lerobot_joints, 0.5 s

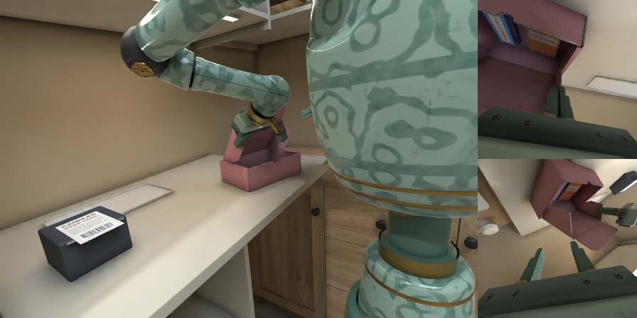R joints 68 64 -98 113 2 3 81, 464 -149 1057, 51 78 -37, -74 61 28, 51. L joints 78 32 -115 125 52 -115 159, 432 141 1007, 75 13 -65, -21 98 -5, 2. Torso joints 448. Base. Camera -232 472 1145, 87 -43 -25, -46 -88 -10
{"right_j1.pos": 68.1, "right_j2.pos": 63.6, "right_j3.pos": -97.9, "right_j4.pos": 112.8, "right_j5.pos": 1.6, "right_j6.pos": 2.7, "right_j7.pos": 80.5, "right_grip.pos": 46, "left_j1.pos": 77.8, "left_j2.pos": 31.8, "left_j3.pos": -114.9, "left_j4.pos": 125.5, "left_j5.pos": 51.9, "left_j6.pos": -115.0, "left_j7.pos": 159.2, "left_grip.pos": 2, "t1.pos": 447.5, "forward.pos": 0.0, "left.pos": 0.0, "turn_left.pos": 0.0}

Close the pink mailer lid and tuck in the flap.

{"right_j1.pos": 60.4, "right_j2.pos": 55.2, "right_j3.pos": -87.0, "right_j4.pos": 93.1, "right_j5.pos": -17.9, "right_j6.pos": 43.9, "right_j7.pos": 45.8, "right_grip.pos": 55, "left_j1.pos": 77.7, "left_j2.pos": 31.9, "left_j3.pos": -115.0, "left_j4.pos": 125.6, "left_j5.pos": 51.3, "left_j6.pos": -114.8, "left_j7.pos": 159.4, "left_grip.pos": 0, "t1.pos": 447.5, "forward.pos": 0.0, "left.pos": 0.0, "turn_left.pos": 0.0}
